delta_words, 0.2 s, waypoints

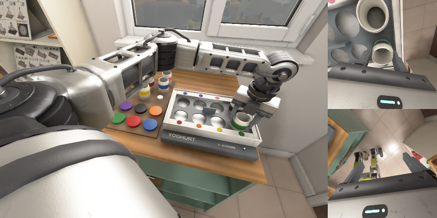R 395 158 -100, 0 100 0, 70 0 -72, 110. L 279 360 299, 2 100 3, 78 1 -62, 55. Base. Head 46 45. Camera 443, 0 71 70, 100 0 0

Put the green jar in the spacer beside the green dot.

R right 0 L down 1 tipaway 0 open 10 B500500500
